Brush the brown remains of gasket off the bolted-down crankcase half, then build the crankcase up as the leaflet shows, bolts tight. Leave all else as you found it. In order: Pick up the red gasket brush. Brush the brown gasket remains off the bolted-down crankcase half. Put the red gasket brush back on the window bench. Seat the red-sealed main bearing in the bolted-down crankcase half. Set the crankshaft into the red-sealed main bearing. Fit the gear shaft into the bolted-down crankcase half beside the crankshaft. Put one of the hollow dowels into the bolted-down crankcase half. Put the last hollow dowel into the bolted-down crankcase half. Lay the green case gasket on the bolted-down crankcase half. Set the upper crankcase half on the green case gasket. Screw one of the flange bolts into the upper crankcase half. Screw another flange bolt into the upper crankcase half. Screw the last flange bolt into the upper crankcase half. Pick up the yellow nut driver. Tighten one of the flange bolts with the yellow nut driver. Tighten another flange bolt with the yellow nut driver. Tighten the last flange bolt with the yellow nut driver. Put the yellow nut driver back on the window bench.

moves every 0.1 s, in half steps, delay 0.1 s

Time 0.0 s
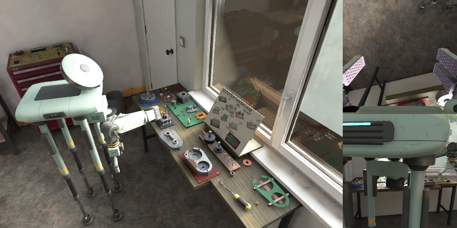C537 R414753477500600500484500599120e461722548

hold
R500496500
R500482500e500482500
R500466500e500464500
R500454500e500456500
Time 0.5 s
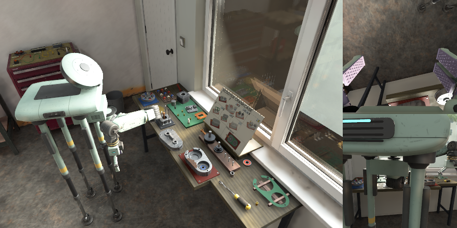C537 R414750477500600500484500599120e460721548

R500446500e497452500
R500454500e499458499
R500458500e500458500
R500460500e500458500
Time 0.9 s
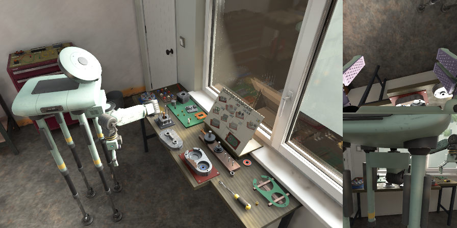C537 R414739477500600500484500599120e460711548

R500460500e500458500
R500474500e503468500
R500488500e503482500
hold
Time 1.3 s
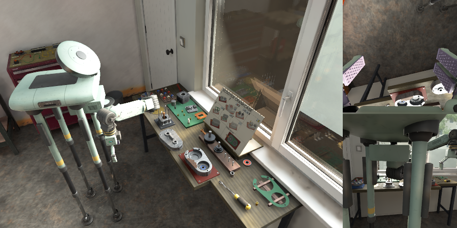C537 R414732477500600500484500599120e460702548

hold
hold
hold
R509500510500490500460
R521500526500478500460
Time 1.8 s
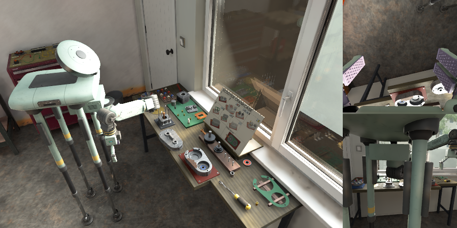C537 R414732477500600500484500599120e461702548

R539500548500462500460
R554498565500448500460
R566498578500436500460
R571500590500426500460
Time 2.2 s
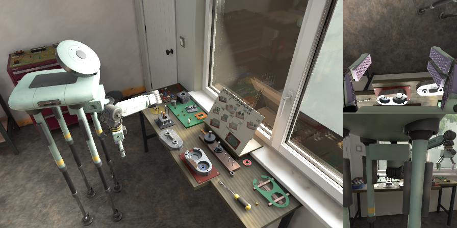C537 R422732487500600500458500591098e463701562

R567500596500424500460
R562500598503424500460
R559498600503424500467
R559500603501422501500
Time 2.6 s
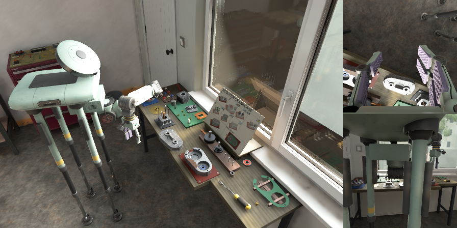C537 R437732507500600499416501554062e462700590

R558500604500422500500
R552500604501424499500
R551498606503424500500
R551498606501424501500
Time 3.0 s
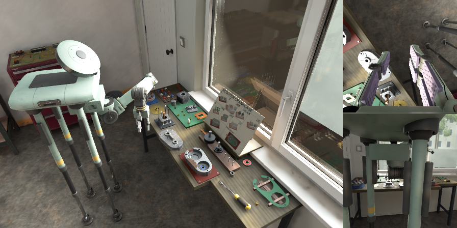C537 R449732530500600499400500497038e451700616

R550500608500422500500
R546500610501422499500e426504576
R545500608503422500500
R543500607503424500500
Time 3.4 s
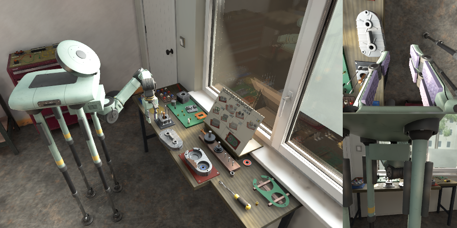C537 R460732554500600499419499442038e435701636

R542500608501424499500
R542498611501422499500
R539498611501424499500
R539500611503424500500
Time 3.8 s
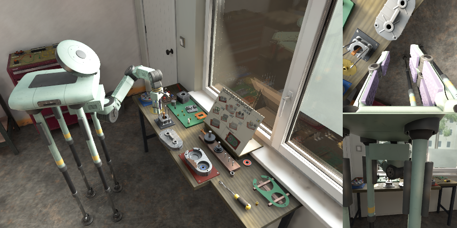C537 R469732578500600499465499406038e418701647

R539500611501422501500
R538500609501424499500
R538500612501424499500
R536500611501424499500
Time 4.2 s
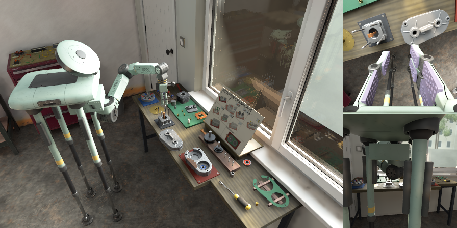C537 R477732603500600500523500403038e406699651

R538500609501424499500
R538498612501424499500
R536500611501424499500
R536500608503426500500
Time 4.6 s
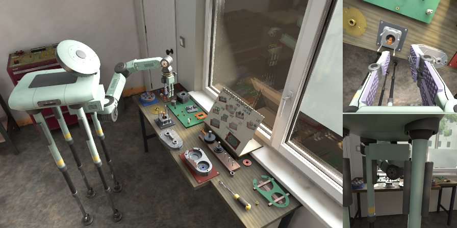C537 R485732627500600499573499432038e401696651

R534500599503432500500e522500494
R530500586501440499500
R523500563501456499500
R515500540501472499500
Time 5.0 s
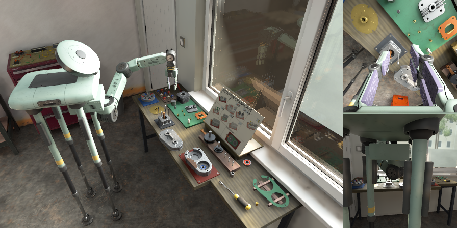C537 R492732650500600499598500479038e405696650

R509500516501486499500
R506500503
hold
hold
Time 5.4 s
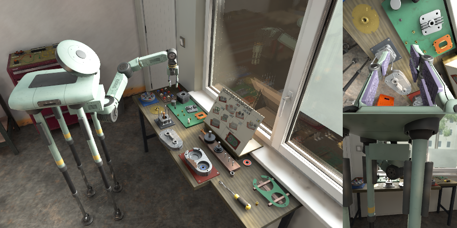C537 R494732656500600500600500493038e407696649

hold
hold
B502502503
B509508511
B518517522
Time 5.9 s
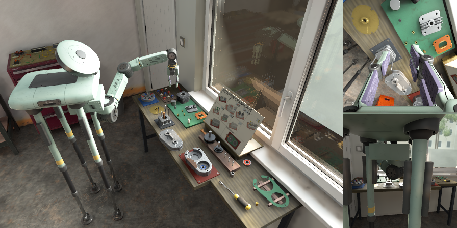C537 R494732656500600500600500492038e407696650

B526525532
B532532541
B535536546
B537539549
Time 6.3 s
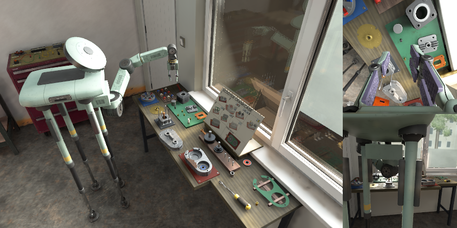C537 R493732683500600500600500501038e407696668

B536537547
B534534544
B529528537
B521520527
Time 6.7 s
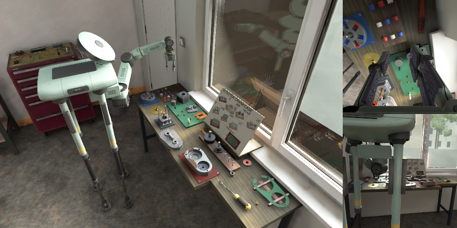C537 R487732725500600500599500516038e404696698

B513513517
hold
hold
hold
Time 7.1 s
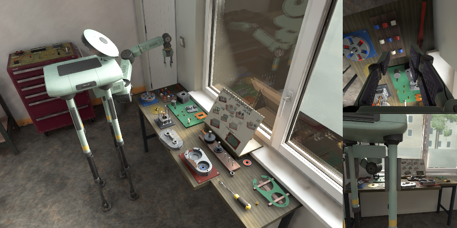C537 R483732742500600499598500521038e401696710

hold
hold
hold
hold
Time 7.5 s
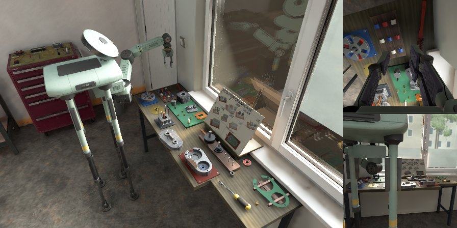C537 R483732740500600500598500521038e401696709

R505512506
R509528513
R517548522500500497500
R524564532502498496500
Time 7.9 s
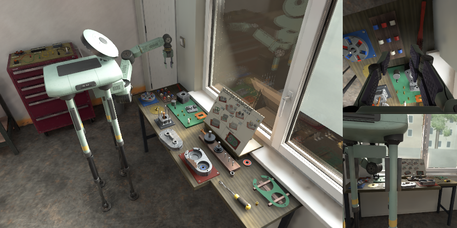C537 R484735742500600500598500521038e402697710

R529578538502498496500
R532586541
R532588541502500496500
R532588541503498494500
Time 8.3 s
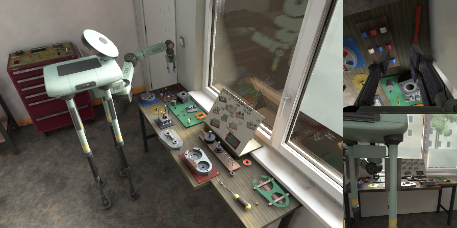C537 R490751750503600500598497522038e407706713

R532588541
R531584537502500496500
R528576528
R523568522
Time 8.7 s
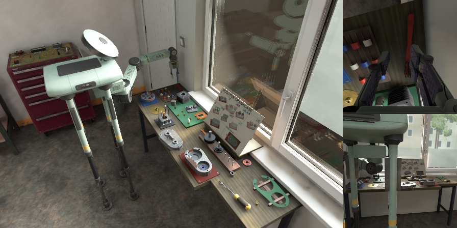C537 R497770758505600501597495523038e414717716

R521562516
R519560512
R515546508501498499500
R510534505
